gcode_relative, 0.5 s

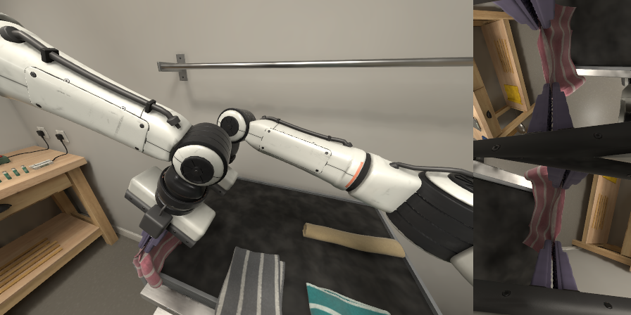R 417 239 1098, -9 55 -83, 7 84 54, 4. L 306 248 1097, -3 55 -84, -7 -84 -55, 3. Base. Head 15 28. Camera 158 24 1399, 85 23 -47, 26 -97 0

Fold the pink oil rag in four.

T1 G91 G1 X1.3 Y-0.1 Z-21.2 A1.9 B-0.1 C0.1 S4.1
T2 G91 G1 X1.5 Y0.5 Z-21.8 A1.7 B-0.1 C-0.4 S4.0
